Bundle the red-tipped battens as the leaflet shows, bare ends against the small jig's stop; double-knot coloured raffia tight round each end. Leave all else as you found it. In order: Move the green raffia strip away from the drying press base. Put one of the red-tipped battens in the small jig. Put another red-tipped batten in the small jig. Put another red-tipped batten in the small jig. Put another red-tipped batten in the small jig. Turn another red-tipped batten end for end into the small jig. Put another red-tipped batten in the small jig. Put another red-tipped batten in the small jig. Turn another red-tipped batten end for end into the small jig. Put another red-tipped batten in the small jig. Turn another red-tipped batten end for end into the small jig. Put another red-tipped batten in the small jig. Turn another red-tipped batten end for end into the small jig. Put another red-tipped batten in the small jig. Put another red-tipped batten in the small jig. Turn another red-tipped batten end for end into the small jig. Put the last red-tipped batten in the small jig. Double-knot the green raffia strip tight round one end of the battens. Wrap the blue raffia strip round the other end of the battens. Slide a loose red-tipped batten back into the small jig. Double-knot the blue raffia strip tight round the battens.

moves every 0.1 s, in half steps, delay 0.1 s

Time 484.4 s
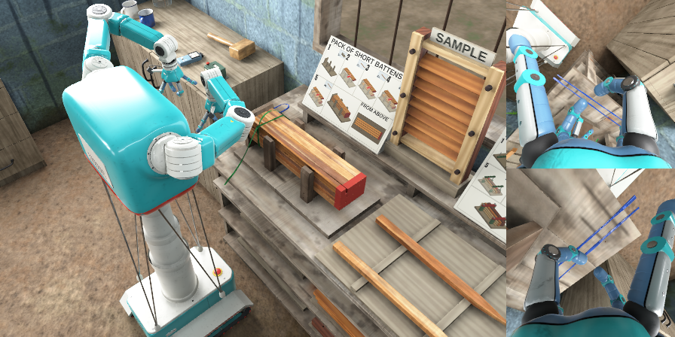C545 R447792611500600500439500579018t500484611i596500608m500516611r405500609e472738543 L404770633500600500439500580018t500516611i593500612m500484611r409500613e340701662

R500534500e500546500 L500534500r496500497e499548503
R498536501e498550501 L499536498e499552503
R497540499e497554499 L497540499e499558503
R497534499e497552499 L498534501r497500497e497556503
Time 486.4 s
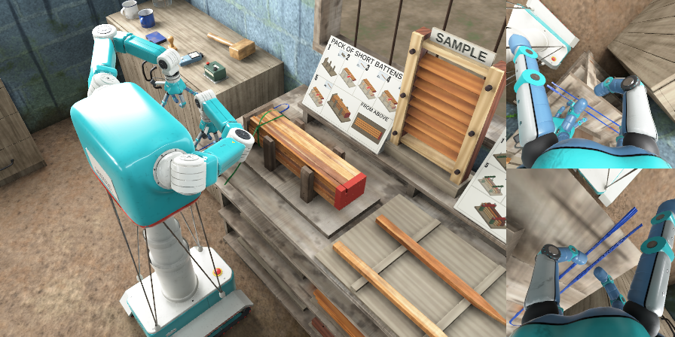C545 R438815607500600500442500581018t500484611i596500608m500516611r405500609e470760542 L404784633500600500439500580018t500516611i593500612m500484611r410500614e339722663

R499532498e498502501
R497526499e498498501
R499518498e499496503
R499512498e501496502
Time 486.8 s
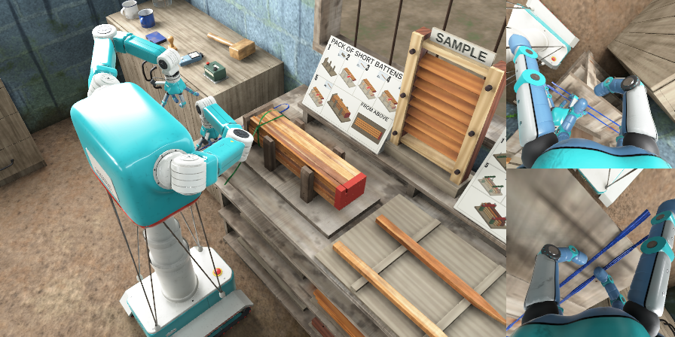C545 R438822607500600500442500581018t500484611i596500608m500516611r404500609e470760542 L404784633500600500439500580018t500516611i593500612m500484611r410500614e339722663

R499510498m500500501r499500499e501496502
R499510498
Rt500501500m500498499
Rt500503499i497500502m500494497r502500502
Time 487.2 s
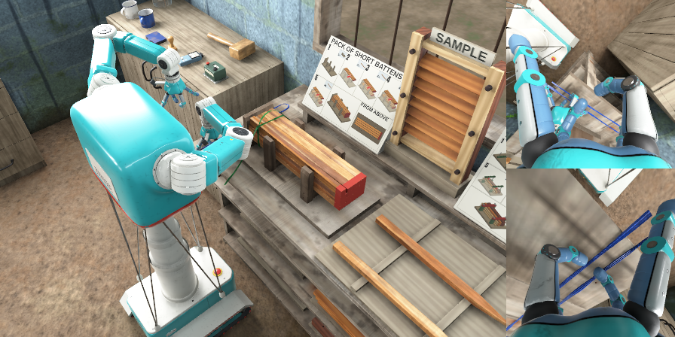C545 R438822607500600501442500581017t500485610i596500608m500515610r404500609e470759543 L404784633500600500439500580018t500516611i593500612m500484611r410500614e339722663

Rt500506497i494500505m500490494r505500505
Rr507500506
Rt500496504i503500498m500506505r501500501
Rt500493506m500510508r501500500
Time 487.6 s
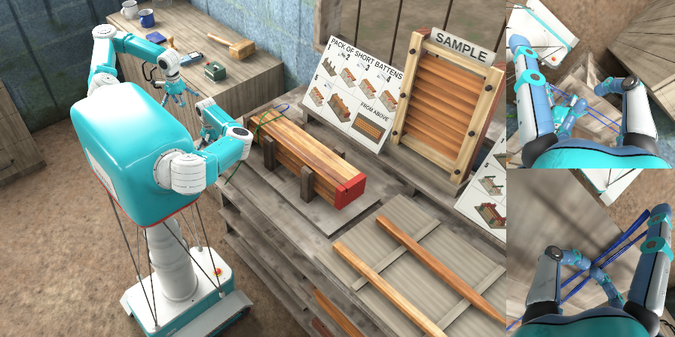C545 R438823607501600501442500581003t500491606i592500612m500507605r404500608e470759543 L404784633500600500439500580018t500516611i593500612m500484611r410500614e339722663

Rt500491506m500512508r501500501
Rt500491507m500511507r500500499
Rt500491506m500511506r499500498
Rt500492506m500511506
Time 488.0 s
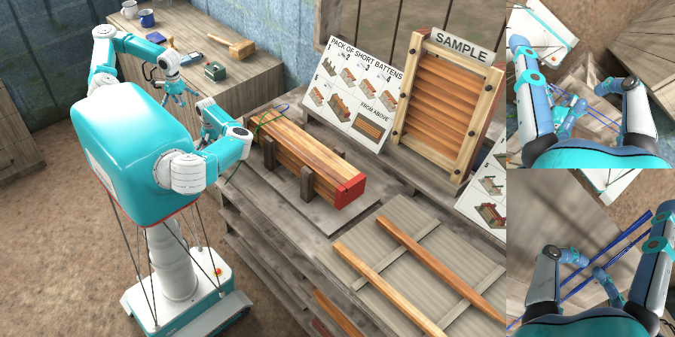C545 R438823607500600501442499581012t500487609i596500609m500512609r404500609e470759543 L404784633500600500439500580018t500516611i593500612m500484611r410500614e339722663

Rt500492506m500510506r498500498
Rt500492506m500510506r497500497
Rt500501504m500500504r499500499
Rt500503502m500497502
Rt500503501
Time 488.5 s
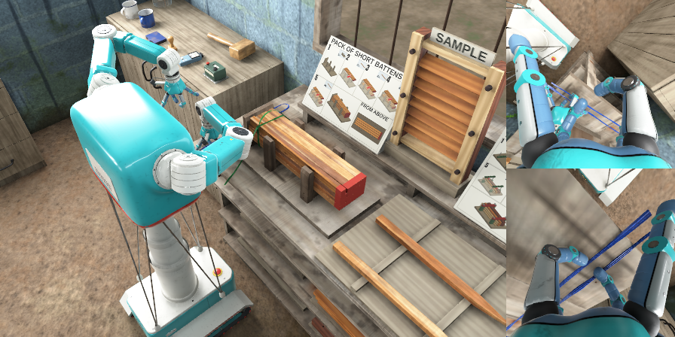C545 R438822607500600501442499581017t500486610i596500609m500515610r404500609e470759543 L404784633500600500439500580018t500516611i593500612m500484611r410500614e339722663

Rt500504500m500495500
Rt500503501m500496501
R501510497t500503501m500496501
Rt500503502m500497502
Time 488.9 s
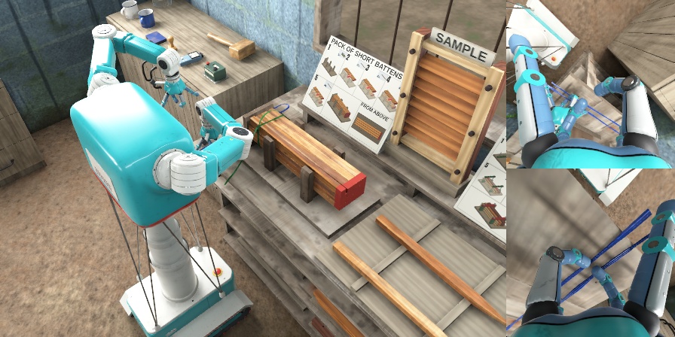C545 R438822607500600501442499581007t500491610i596500609m500511610r404500609e470759543 L404784633500600500439500580018t500516611i593500612m500484611r410500614e339722663

Rt500503502m500497502
Rt500503502m500497502
Rt500503502m500497502
Rt500503501m500497501
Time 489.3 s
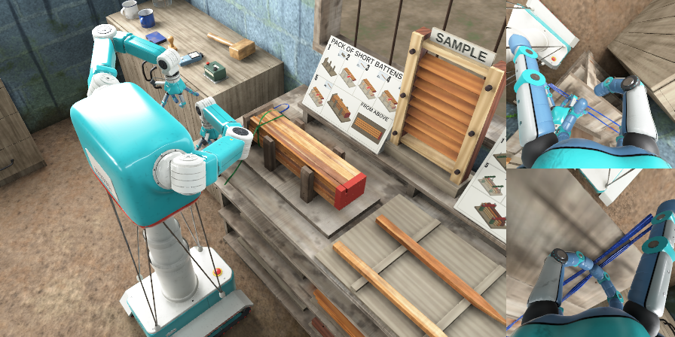C545 R438822607500600501442499581000t500495610i596500609m500507610r404500609e470759543 L404784633500600500439500580018t500516611i593500612m500484611r410500614e339722663

Rt500499501m500500501
Rt500502499i499500501m500496498r501500500
Rt500503498i496500504m500495497r503500503
Ri495500504r506500505
Ri494500505r506500505
